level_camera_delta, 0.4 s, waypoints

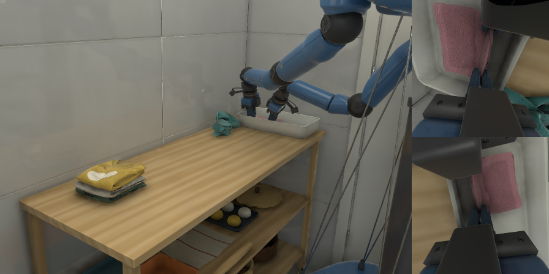R 314 489 1744, -15 91 39, 56 -25 79, 8. L 232 489 1804, 15 97 21, -56 25 -79, 8. Base. Camera 526, 1 31 95, 100 -2 0

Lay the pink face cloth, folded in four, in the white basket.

R499499497498500501497 L498499497498500503496 B500500500
